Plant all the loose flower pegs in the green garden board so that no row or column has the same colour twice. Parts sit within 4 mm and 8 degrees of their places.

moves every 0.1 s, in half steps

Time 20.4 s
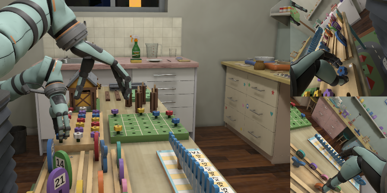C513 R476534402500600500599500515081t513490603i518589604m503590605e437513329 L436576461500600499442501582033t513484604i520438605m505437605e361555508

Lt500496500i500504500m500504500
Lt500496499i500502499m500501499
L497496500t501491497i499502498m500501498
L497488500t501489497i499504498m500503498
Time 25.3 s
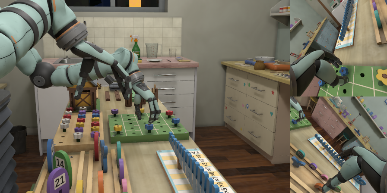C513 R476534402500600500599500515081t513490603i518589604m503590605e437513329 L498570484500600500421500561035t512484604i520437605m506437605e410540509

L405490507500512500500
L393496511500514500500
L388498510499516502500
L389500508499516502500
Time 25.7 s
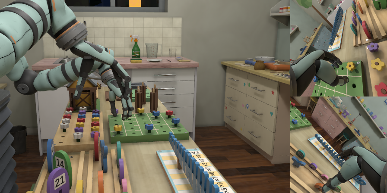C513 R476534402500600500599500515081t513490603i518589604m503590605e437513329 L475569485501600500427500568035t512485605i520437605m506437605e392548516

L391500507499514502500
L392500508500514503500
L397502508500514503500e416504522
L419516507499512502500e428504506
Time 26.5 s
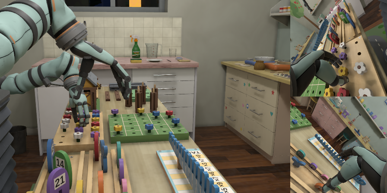C513 R476534402500600500599500515081t513490603i518589604m503590605e437513329 L445576488500600500437500578035t512485605i520437605m506437605e364551520

hold
hold
hold
L500498500t500494500i500505500m500505500
L500500500t500488500i500511500m500511500
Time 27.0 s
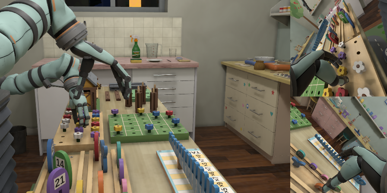C513 R476534402500600500599500515081t513490603i518589604m503590605e437513329 L445577488500600500438500578034t513484605i520437605m506438605e364551520

Lt500488500i500511500m500512500
Lt500497500i500501500m500501500
Lt501494498i500500499m500501498
L497496500t501489496i499502498m499503497
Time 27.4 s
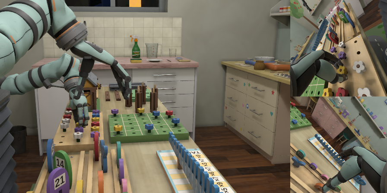C513 R476534402500600500599500515081t513490603i518589604m503590605e437513329 L445577488500600500438500578022t512478605i520443605m506443605e364551520

L497488500i499504499
L499476502i499506499m500506499
L500458500500498500500
L504444501
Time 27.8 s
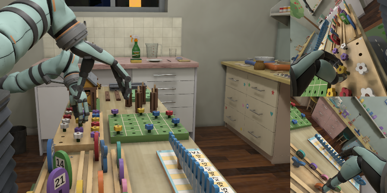C513 R476534402500600500599500515081t513490603i518589604m503590605e437513329 L445573488500600500438500578020t513476604i520443605m505443605e365550523

L529444503500494500500e551490518
L560450508500488500500e572490509
L581468513500484500500e580488497
L595486515500482500500e578488486
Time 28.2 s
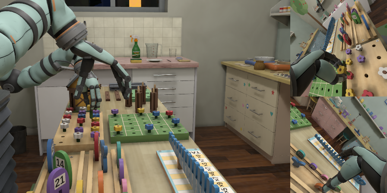C513 R476534402500600500599500515081t513490603i518589604m503590605e437513329 L455562489500600500433500574020t513477604i520444605m506444605e379548525

L600496514500480500500e578488479
L600498514500480497500e576486478
L599498515500480497500e575482477
L599496515501480498500e576476475
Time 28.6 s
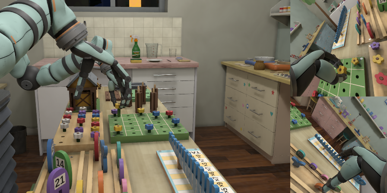C513 R476534402500600500599500515081t513490603i518589604m503590605e437513329 L480562493499600499421500562020t513477604i520444605m506444605e397544521

L599496515501480498500e573468475
L599498515501480498500e573462475
L596502513501480498500
L589508513502482497500
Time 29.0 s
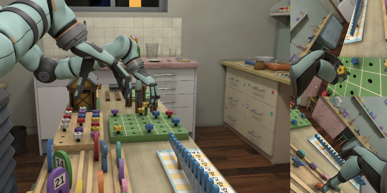C513 R476534402500600500599500515081t513490603i518589604m503590605e437513329 L502562496498600499413499549020t513477604i520444605m506444605e413535516

L564524510502488497500
L537538506502492497500
L515534503
L502522501500498497500
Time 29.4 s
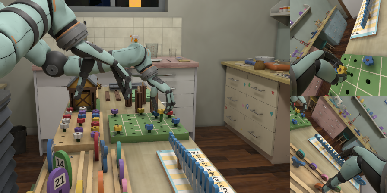C513 R476534402500600500599500515081t513490603i518589604m503590605e437513329 L512569498499600500410499544020t513477604i520444605m506444605e420531512

L497510500
L497502500
hold
hold
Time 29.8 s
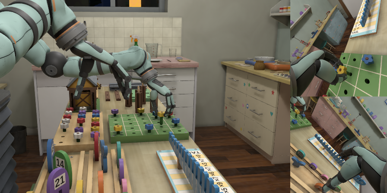C513 R476534402500600500599500515081t513490603i518589604m503590605e437513329 L513570498500600500410500543020t513477604i520444605m506444605e420531512

L500502500
L500508500
L500516500
L499520502500502500500
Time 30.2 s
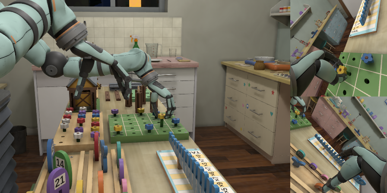C513 R476534402500600500599500515081t513490603i518589604m503590605e437513329 L513573498500600500410500543020t513477604i520444605m506444605e420531512

L497520500
L497516500
L497508500
hold
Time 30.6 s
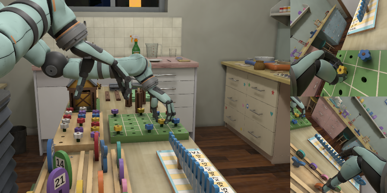C513 R476534402500600500599500515081t513490603i518589604m503590605e437513329 L513577498500600500410500544020t513477604i520444605m506444605e420531511

L497498500
hold
Lt500493498i500503499m500504498
Lt500498500i500501500m500501500
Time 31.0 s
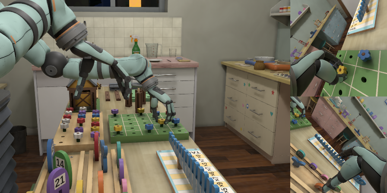C513 R476534402500600500599500515081t513490603i518589604m503590605e437513329 L513577498500600500410500544020t513477604i520444605m506444605e420531511

L497500500t500501500i500499500m500499500
Lt500501500i500498500m500498500
Lt500502500i500498500m500498500
L500496500t500502500i500497500m500497500
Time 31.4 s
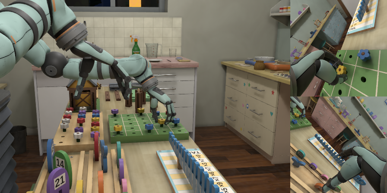C513 R476534402500600500599500515081t513490603i518589604m503590605e437513329 L513577498500600500410500544024t512479604i520442605m506442605e420531511

L500492500t500505500i500495500m500494500
L497482500
L493474500t500504500
L480466501i500498500
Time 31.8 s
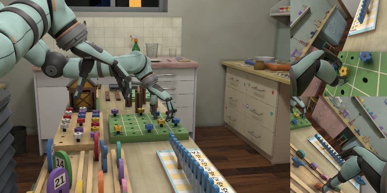C513 R476534402500600500599500515081t513490603i518589604m503590605e437513329 L513575498500600500410500544033t512483604i520438605m506437605e420531512

L460460501
L430472502
L402488505500502500500
L390496504
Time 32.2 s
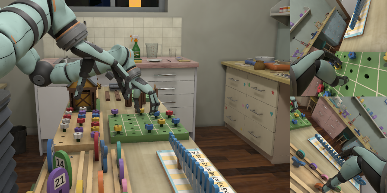C513 R476534402500600500599500515081t513490603i518589604m503590605e437513329 L495569498501600500410501545035t512484604i520436605m506436605e407540516

L388500503e409544515
L387500504e409538512
L390500504499502502500e408528514
L390500504e405520514
